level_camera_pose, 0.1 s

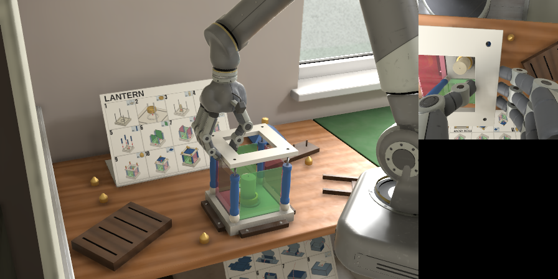R 29 577 1143, -3 100 -1, -94 -3 -35, 33, tips 0 -32 175, 30 24 178, 0 24 178, -30 24 178. Base. Camera 793, 0 44 90, 100 1 0
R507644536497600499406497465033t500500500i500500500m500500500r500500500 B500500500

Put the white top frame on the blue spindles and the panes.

R507645536497600499406497465018t500528489i500485495m500484495r500485496
